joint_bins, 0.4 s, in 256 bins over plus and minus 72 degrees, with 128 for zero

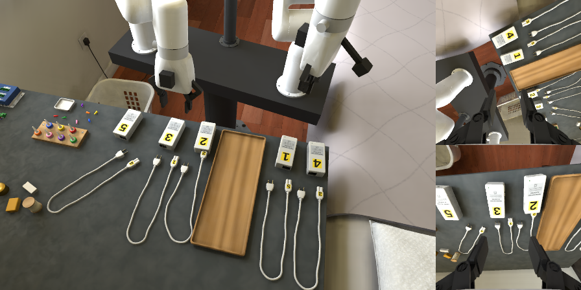R joints 19 12 29 112 -19 49 -126, 459 53 941, 23 3 -97, -9 100 1, 66. L joints -23 -33 9 128 5 84 61, 369 386 1075, 0 0 -100, 97 -24 0, 40. Camera 925 386 1566, -50 -22 -83, -39 92 -1

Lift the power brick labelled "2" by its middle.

139 135 125 133 102 113 152 189 140 142 135 125 130 117 112 115
